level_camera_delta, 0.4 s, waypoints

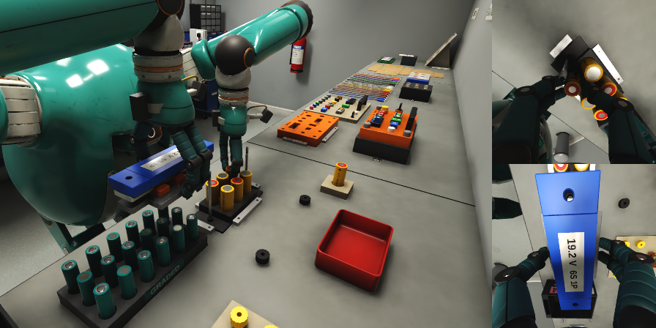R -105 228 379, 0 100 1, 87 0 -50, 70, tips 0 -45 145, 12 42 146, -12 42 147. L -17 312 562, 0 100 0, 24 0 -97, 18, tips 0 18 145, 12 -17 146, -12 -18 146. Base. Camera 383, 2 47 88, 100 -4 0

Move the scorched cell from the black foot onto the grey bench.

R500499500500500500485t500524496i500480497m500481497 L500493500500500500485t500492497i500506498m500507498 B500500500
